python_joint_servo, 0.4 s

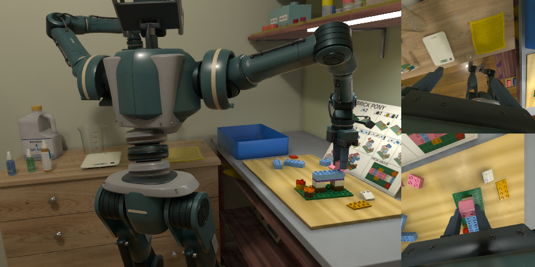R joints 47 117 -82 110 -81 56 56, 204 -569 110, -1 1 -100, -90 -43 1, 30. L joints -20 134 40 108 132 -88 41, 380 260 402, 0 0 -100, 0 -100 0, 110. Torso joints 447. Base. Camera -897 -471 465, 92 32 -23, 32 -95 -4
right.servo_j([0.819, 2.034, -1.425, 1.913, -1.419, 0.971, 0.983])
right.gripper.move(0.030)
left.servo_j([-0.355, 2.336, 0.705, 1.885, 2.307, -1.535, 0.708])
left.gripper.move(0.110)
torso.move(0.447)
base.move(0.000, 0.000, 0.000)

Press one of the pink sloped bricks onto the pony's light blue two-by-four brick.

right.servo_j([0.814, 2.022, -1.432, 1.903, -1.422, 0.965, 0.988])
right.gripper.move(0.000)
